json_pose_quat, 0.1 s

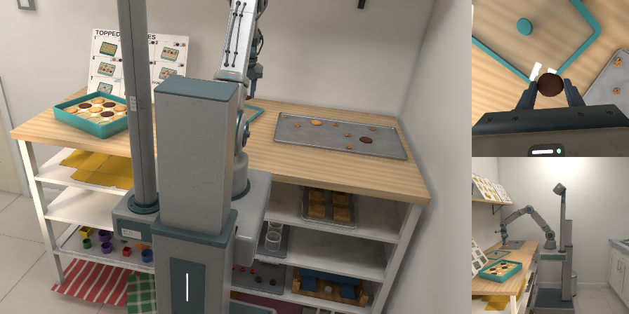R 607 45 114, 0 0 -100, 52 -85 0, 47. Base. Camera -745 -189 630, 85 16 -50, 22 -97 6
{"arm": {"position": [0.607, 0.045, 0.114], "rotation": [0.001, -0.962, -0.273, -0.001], "gripper": 0.047}, "base": [0.000, 0.000, 0.000]}

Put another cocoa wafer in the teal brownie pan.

{"arm": {"position": [0.581, 0.110, 0.114], "rotation": [0.002, -0.962, -0.273, 0.000], "gripper": 0.042}}
